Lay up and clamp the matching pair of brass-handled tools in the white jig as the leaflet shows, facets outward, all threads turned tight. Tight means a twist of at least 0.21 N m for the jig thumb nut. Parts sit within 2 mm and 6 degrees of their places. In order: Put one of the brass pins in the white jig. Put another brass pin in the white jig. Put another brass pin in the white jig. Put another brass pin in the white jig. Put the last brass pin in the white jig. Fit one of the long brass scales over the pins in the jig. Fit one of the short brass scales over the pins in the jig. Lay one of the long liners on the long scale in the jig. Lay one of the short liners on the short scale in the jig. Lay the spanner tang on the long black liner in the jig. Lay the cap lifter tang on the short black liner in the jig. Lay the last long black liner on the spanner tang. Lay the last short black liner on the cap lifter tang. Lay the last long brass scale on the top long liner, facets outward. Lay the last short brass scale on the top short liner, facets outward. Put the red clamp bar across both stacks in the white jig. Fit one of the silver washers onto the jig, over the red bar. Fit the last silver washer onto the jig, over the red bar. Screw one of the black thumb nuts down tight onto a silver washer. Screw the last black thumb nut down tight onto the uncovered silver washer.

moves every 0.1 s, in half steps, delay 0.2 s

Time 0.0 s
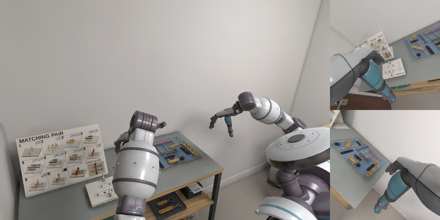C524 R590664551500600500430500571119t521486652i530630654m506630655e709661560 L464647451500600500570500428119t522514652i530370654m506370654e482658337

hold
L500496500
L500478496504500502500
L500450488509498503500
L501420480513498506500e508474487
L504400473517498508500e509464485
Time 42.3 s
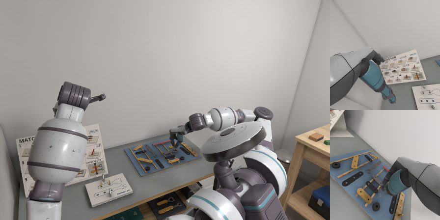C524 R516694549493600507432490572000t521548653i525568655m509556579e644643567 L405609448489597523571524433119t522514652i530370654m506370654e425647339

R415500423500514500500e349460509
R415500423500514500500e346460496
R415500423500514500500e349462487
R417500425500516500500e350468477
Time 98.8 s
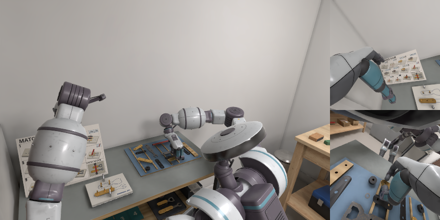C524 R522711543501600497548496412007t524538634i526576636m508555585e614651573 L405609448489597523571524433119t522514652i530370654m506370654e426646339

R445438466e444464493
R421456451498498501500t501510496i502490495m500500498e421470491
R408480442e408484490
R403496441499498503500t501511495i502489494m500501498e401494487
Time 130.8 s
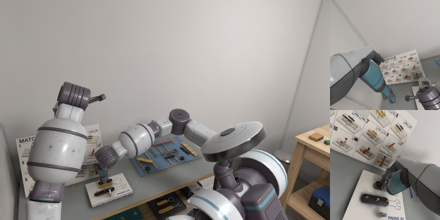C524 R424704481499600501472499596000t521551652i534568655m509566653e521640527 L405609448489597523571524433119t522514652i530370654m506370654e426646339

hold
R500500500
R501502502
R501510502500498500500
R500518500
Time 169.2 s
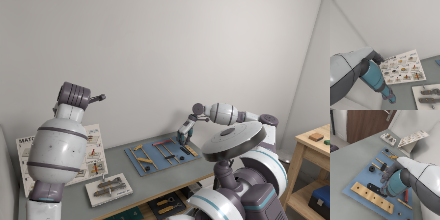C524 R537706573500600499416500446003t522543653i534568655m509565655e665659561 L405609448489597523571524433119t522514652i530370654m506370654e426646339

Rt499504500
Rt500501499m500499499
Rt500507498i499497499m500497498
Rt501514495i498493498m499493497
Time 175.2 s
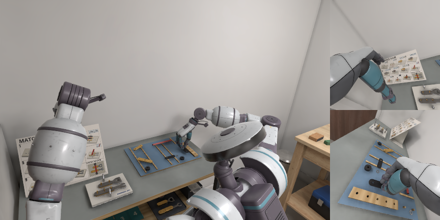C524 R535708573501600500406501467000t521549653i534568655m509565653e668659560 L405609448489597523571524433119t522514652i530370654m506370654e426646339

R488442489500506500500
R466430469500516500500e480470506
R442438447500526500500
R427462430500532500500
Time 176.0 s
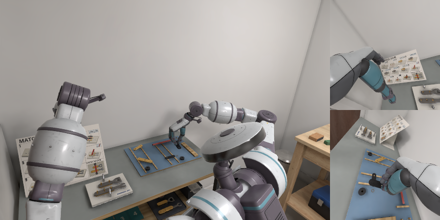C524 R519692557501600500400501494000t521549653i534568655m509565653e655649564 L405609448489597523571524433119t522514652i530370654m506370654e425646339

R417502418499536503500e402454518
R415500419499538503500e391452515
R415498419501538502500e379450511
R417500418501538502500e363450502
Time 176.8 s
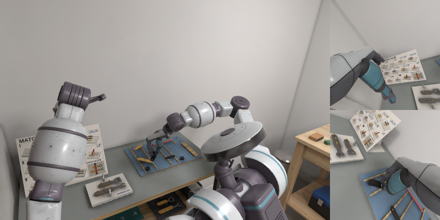C524 R484692523501600500412501547000t521549653i534568655m509565653e605628567 L405609448489597523571524433119t522514652i530370654m506370654e426646339

R418500420500538500500e349460449
R417500418500538500500e350468439
R415498419501538502500e356472431
R416498421501536502500e362478422
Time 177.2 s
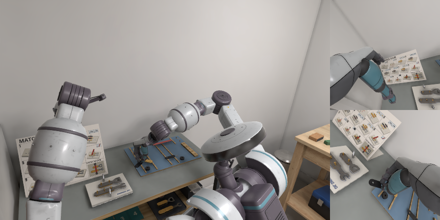C524 R466693506500600499428501570000t521549653i534568655m509565653e573620557 L405609448489597523571524433119t522514652i530370654m506370654e426646339

R418500420501536502500e367506426
R418502420500538500500e369528425
R418504420498538501500
R416504421501538502500
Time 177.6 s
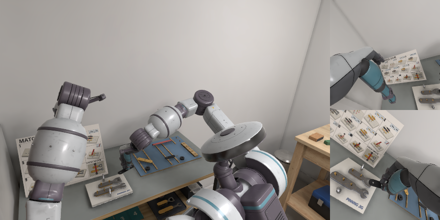C524 R448692489499600499450500587000t521549653i534568655m509565653e544620541 L405609448489597523571524433119t522514652i530370654m506370654e426646339

R425516427501528502500e400532414
R436536437500514500500e418560439
R457546459
R479540482
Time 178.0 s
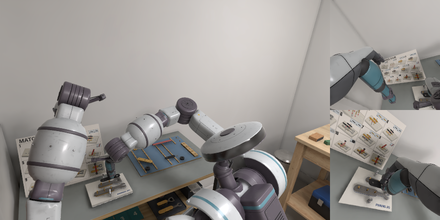C524 R432695473499600499472500596000t521550653i534568655m509565653e523628524 L405609448489597523571524433119t522514652i530370654m506370654e426646339

R496524498
R503510501
hold
R500500500501500502500
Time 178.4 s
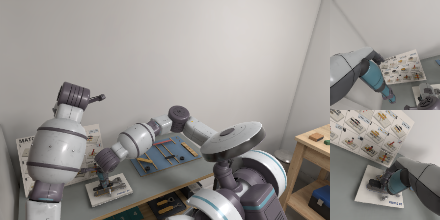C524 R428702469499600499472500596000t521550653i534568655m509565653e519632522 L405609448489597523571524433119t522514652i530370654m506370654e426646339

hold
hold
R501504502
R504508502
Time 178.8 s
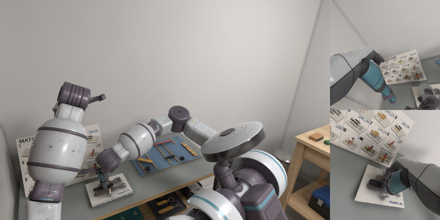C524 R428702469498600500472500596000t521550653i534568655m509565653e519632522 L405609448489597523571524433119t522514652i530370654m506370654e426646339

R503508501
R500506500
R500504500
R500504500
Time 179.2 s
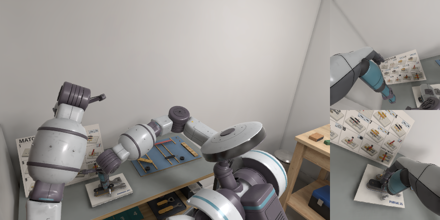C524 R428703469498600500472500596000t521550653i534568655m509565653e519633522 L405609448489597523571524433119t522514652i530370654m506370654e426646339

R500506500
R500506500
hold
hold
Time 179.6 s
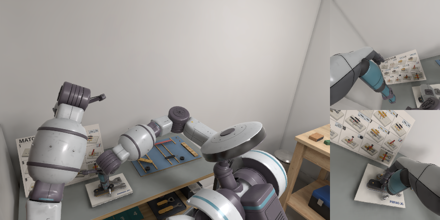C524 R428704469498600500472500596000t521549653i534568655m509565653e519634522 L405609448489597523571524433119t522514652i530370654m506370654e426646339

hold
hold
R503512501500498500500
R503522501500496500500e501526513
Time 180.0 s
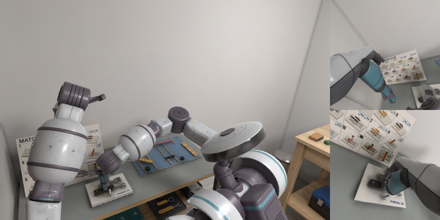C524 R428704469498600500472500596000t521549653i534568655m509565653e519634522 L405609448489597523571524433119t522514652i530370654m506370654e426646339

R501520502e500526512
hold
hold
Rt501504498i499496498
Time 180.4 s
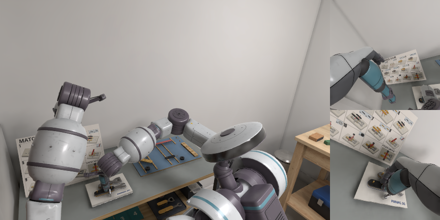C524 R428708470498600500471500596000t521549653i534568655m509565653e519638524 L405609448489597523571524433119t522514652i530370654m506370654e425646339

Rt501502499i499497498m500501500
Rt501501500i500497499
hold
Rm500501501
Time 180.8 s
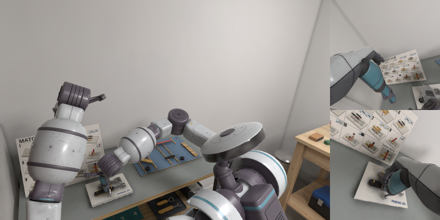C524 R428708470498600500471500596000t521549653i534568655m509565653e519638524 L405609448489597523571524433119t522514652i530370654m506370654e425646339

Rt501500500i499500500m500503501
Rt501496500i500504500m500506501
Rt501493500i500507500m500508501
hold
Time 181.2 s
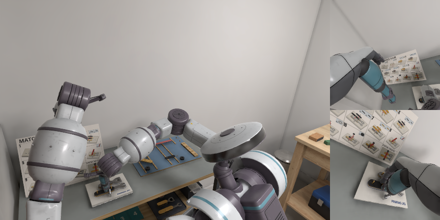C524 R428708470498600500471500596000t521548653i534568655m509567654e519637524 L405609448489597523571524433119t522514652i530370654m506370654e425646339

Ri500503500m500505501
R498500501m500504501
R498500504
R498502504
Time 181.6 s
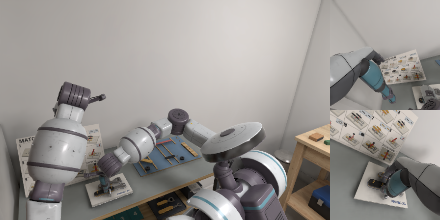C524 R428708469498600500471500596012t522542653i534574655m509574654e519637523 L405609448489597523571524433119t522514652i530370654m506370654e425646339

R498502504
R499498503m501502501
R499482503
R503462505m501501500
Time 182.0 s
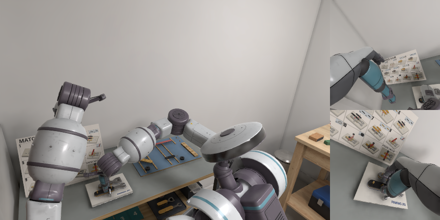C524 R428707470498600500471500596013t522542653i534574655m509575654e519638524 L405609448489597523571524433119t522514652i530370654m506370654e425646339

R523446521m500498500
R545444540e546468542
R563460562m499498500e562474560
R572480572499500498500e574484571
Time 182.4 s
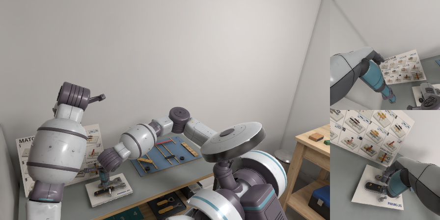C524 R431699473498600500471500596013t522542653i534574655m510575655e524633528 L405609448489597523571524433119t522514652i530370654m506370654e425646339

R578496578e580492573
R578500578499502498500e583496570
R577500576e584498565
R579498575e586502561
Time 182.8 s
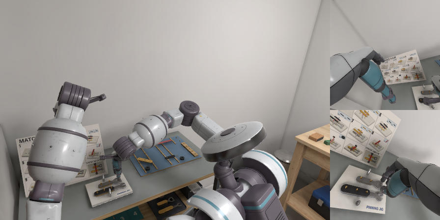C524 R446695488498600499471500596012t522542653i534574655m509574655e541630543 L405609448489597523571524433119t522514652i530370654m506370654e426646339

R580500577e593504559
R578500578e597502555
R578500578498502497500e598504549
R579500575e600508545
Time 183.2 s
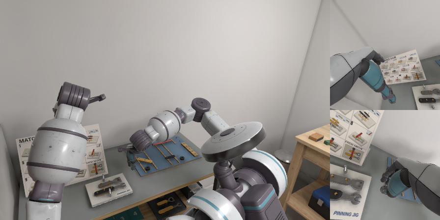C524 R463695505498600499471500596012t522542653i534574655m509574655e561631556 L405609448489597523571524433119t522514652i530370654m506370654e426646339

R579500575e604508540
R580502577e605514535
R578500578501502497500e608514531
R578500578e612514526
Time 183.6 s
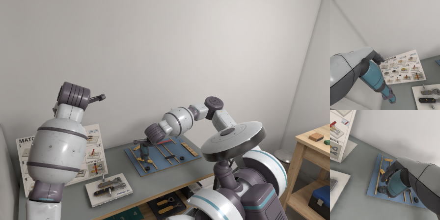C524 R480695521499600498472501596012t522542653i534574655m509574655e584633565 L405609448489597523571524433119t522514652i530370654m506370654e426646339

R577500576e613516520
R579502575e614520515
R579512575e610524508
R574524571e602530504
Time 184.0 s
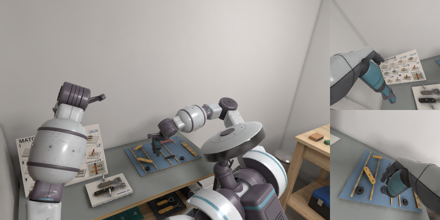C524 R496695537500600498472502596012t522542653i534574655m509574655e608637570 L405609448489597523571524433119t522514652i530370654m506370654e426646339

R552542552
R531554530
R512548511
R502528503
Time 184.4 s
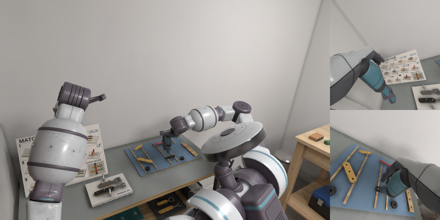C524 R510702550500600498473502596012t522542653i534574655m509574655e624644571 L405609448489597523571524433119t522514652i530370654m506370654e426646339

R497510499
hold
R500500500
hold
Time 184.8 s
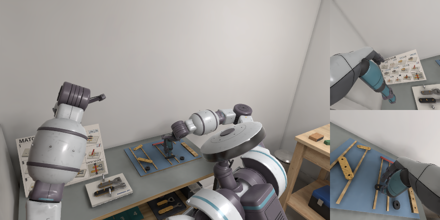C524 R510707551500600498473502596012t522542653i534574655m509574655e625646571 L405609448489597523571524433119t522514652i530370654m506370654e426646339

R500502500
R502512499
R503522501501498497500
R501526502e498502501
R500522500
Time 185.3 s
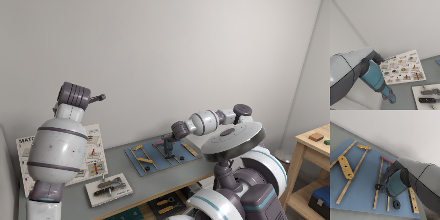C524 R511709551500600498473502596012t522542653i534574655m509574655e625647572 L405609448489597523571524433119t522514652i530370654m506370654e426646339

R500512500
hold
hold
Rm501501500
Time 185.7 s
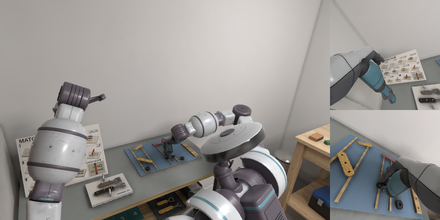C524 R511712551501600499472501596012t522542653i534574655m509573654e624647572 L405609448489597523571524433119t522514652i530370654m506370654e425646339

Rt500501500i500498500m500499500
Rt500504500i500494500m500496500
R502504499
Rt499504500i500494499m500496500
Rt499504500i499494499m500496500
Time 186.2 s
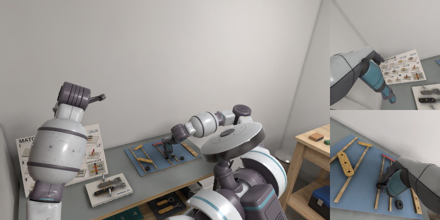C524 R511712551501600499472501596007t522544653i534571655m509571654e624647572 L405609448489597523571524433119t522514652i530370654m506370654e425646339

Rt500504500m500497501
Rt500501500i499500500m500502501
Rt501503498i500500499m500502500
R500502500t501506498i500499499m500501500
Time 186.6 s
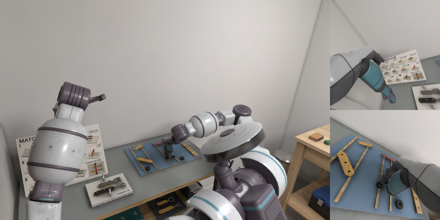C524 R511712551501600499472501596000t521547653i533565654m509565653e624647572 L405609448489597523571524433119t522514652i530370654m506370654e425646339

R500494500t501507498i500496499m500498500
R500482500
R498472501
R498468501
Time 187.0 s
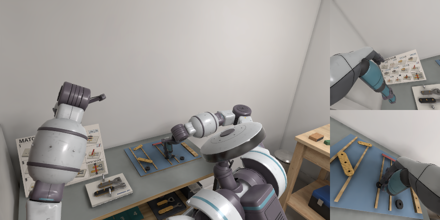C524 R511711551501600499472502596000t521550652i534567655m509565653e624647571 L405609448489597523571524433119t522514652i530370654m506370654e425646339

R500480500
hold
R500500500
hold
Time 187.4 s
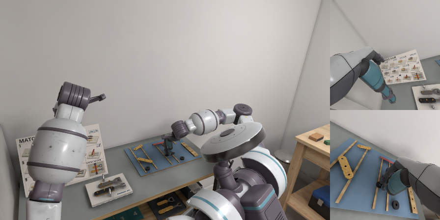C524 R511706551501600499472502596000t521549653i534566655m509564653e625645571 L405609448489597523571524433119t522514652i530370654m506370654e425646339

R500496500
R499476498
R494454494e495474496
R472438478e466460495
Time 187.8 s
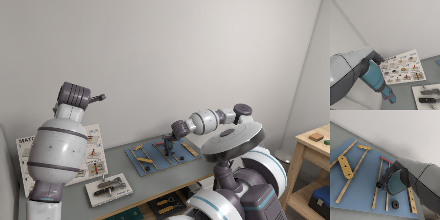C524 R511705551501600498472502596000t521549653i534566655m509564653e625645571 L405609448489597523571524433119t522514652i530370654m506370654e425646339

R447438458500502500500e431458496
R425460441500502500500e400466495
R412482433e385468491
R410498429e379474485
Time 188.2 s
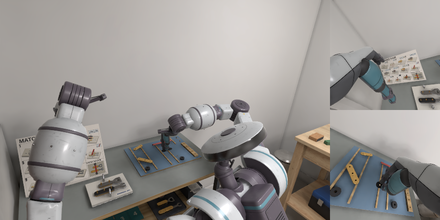C524 R501693543501600499473502596000t521550653i534566655m509564653e612637570 L405609448489597523571524433119t522514652i530370654m506370654e426646339

R412498428499502503500e380482479
R412500428e385488476
R410500429e385488469
R410500429e388486462
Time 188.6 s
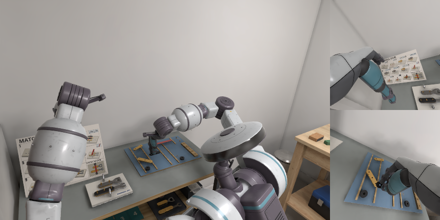C524 R482692528500600498474502597000t521550652i534566655m509564653e586632566 L405609448489597523571524433119t522514652i530370654m506370654e426646339

R410500429e392488457
R412500428501502502500e394494454
R412500428e396498448
R413500430e403498445
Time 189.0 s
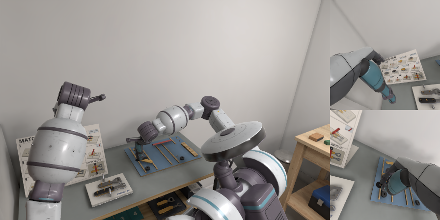C524 R463693513500600499474501597000t521550652i534566655m509564653e562630557 L405609448489597523571524433119t522514652i530370654m506370654e426646339

R413500430499500503500e407498441
R412500428e410502437
R412500428499502503500e412506433
R412504428e416506428
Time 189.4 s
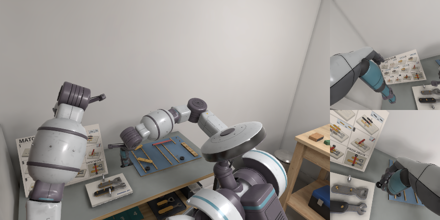C524 R444693498500600498475501597000t521550652i534566655m509564653e542630544 L405609448489597523571524433119t522514652i530370654m506370654e426646339

R414510432e423508428
R427526442e435520439
R445542459e450528456
R470544479e473528479
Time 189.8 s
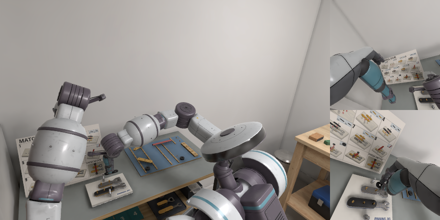C524 R425696482500600498476502597000t521550652i534566655m509564653e525632529 L405609448489597523571524433119t522514652i530370654m506370654e426646339

R490530495e490516495
R501516502e499508503
R503506501499500503500
hold
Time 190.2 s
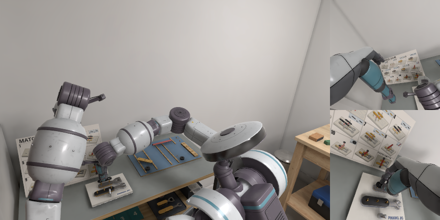C524 R423702481499600498476501597000t521550653i534566655m509564653e521636526 L405609448489597523571524433119t522514652i530370654m506370654e426646339

hold
R500502500502502496500
R499504498506506494500
R499506498504504495500
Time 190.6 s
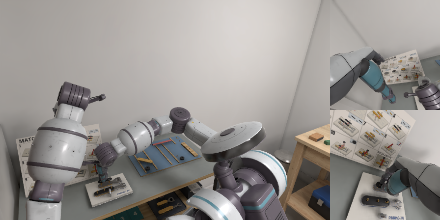C524 R423702481499600499477501597000t521550652i534566655m509564653e521636525 L405609448489597523571524433119t522514652i530370654m506370654e426646339

hold
R501504502
R500506500
R500506500
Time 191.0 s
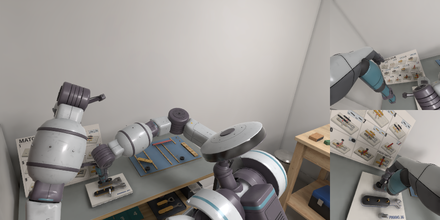C524 R423703481501600501478500598000t521550653i534566655m509564653e519637524 L405609448489597523571524433119t522514652i530370654m506370654e426646339

R500506500
hold
hold
hold
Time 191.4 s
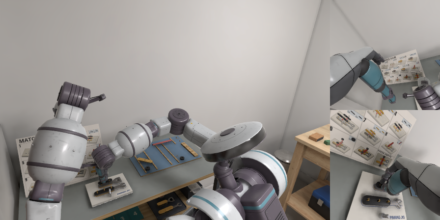C524 R423704481501600501478500598000t521550652i534566655m509564653e519637524 L405609448489597523571524433119t522514652i530370654m506370654e426646339

R500506500
R498514501500498500500
R497516499
R500514500500498500500
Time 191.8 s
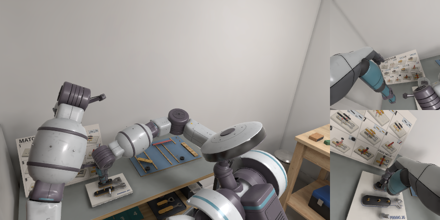C524 R423706481501600501478500597000t521550652i534566655m509564653e519638524 L405609448489597523571524433119t522514652i530370654m506370654e426646339

R500508500
hold
hold
hold
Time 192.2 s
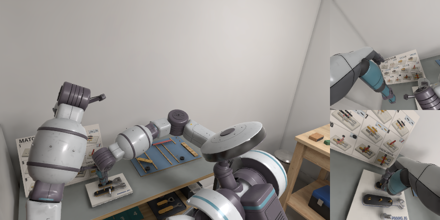C524 R423707481501600501477500597000t521549653i534566655m509564653e519639524 L405609448489597523571524433119t522514652i530370654m506370654e426646339

Rt501504499i499497499m500501500
Rt500499500i499501500m500504501
Rt500494500i500507500m500508501
Rt500492501i500508500m500509501
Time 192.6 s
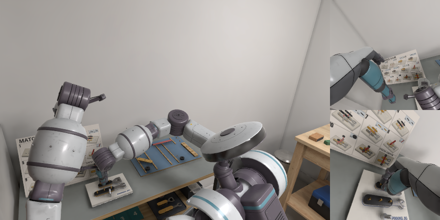C524 R423707481501600501477500597000t521549653i534567655m509566654e519639524 L405609448489597523571524433119t522514652i530370654m506370654e426646339

Ri500506500
hold
hold
hold
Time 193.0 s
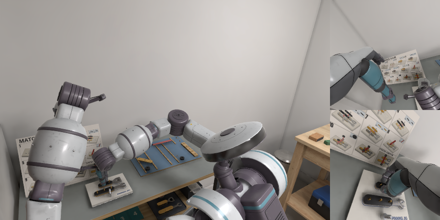C524 R423707481501600501477500597012t521542653i534574655m509574654e519639524 L405609448489597523571524433119t522514652i530370654m506370654e426646339

R500494500
R500484500
R500468500e506478498
R500456500e507470496
R500452500
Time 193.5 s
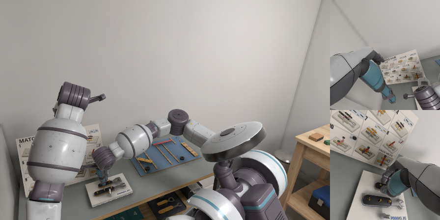C524 R423704481501600500477500597012t521542654i534574655m509575654e519637524 L405609448489597523571524433119t522514652i530370654m506370654e426646339

R502462499
R500474500
hold
hold
